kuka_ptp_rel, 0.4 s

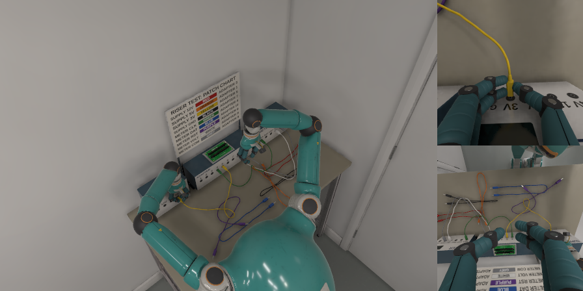R joints 147 76 -67 106 132 -115 -15, 347 -186 1228, 7 1 -100, 0 100 1, 17, tips 0 -17 145, 12 16 147, -12 16 147. L joints 121 45 -92 78 106 -81 -38, 569 76 920, 0 1 -100, 8 100 1, 6, tips 0 12 144, 12 -12 146, -12 -11 146. Torso joints 412. Base. Camera -341 419 2305, 56 -37 -74, -62 -78 -8

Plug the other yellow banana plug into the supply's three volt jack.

R: PTP_REL {A1 -0.14, A2 -0.03, A3 -0.06, A4 -0.16, A5 -0.15, A6 0.00, A7 -0.21}
L: PTP_REL {A1 -0.55, A2 -2.10, A3 0.41, A4 -5.27, A5 0.30, A6 -1.20, A7 -3.37}
L: GRIP(0.0)
L: SET_thumb({thumb_x 0.0, thumb_y -6.0, thumb_z -5.0})
L: SET_index({index_x 0.0, index_y 5.2, index_z -3.8})
L: SET_middle({middle_x 0.0, middle_y 4.0, middle_z -3.0})
SET_base({forward -0.3, left 0.0, turn_left 0.00})
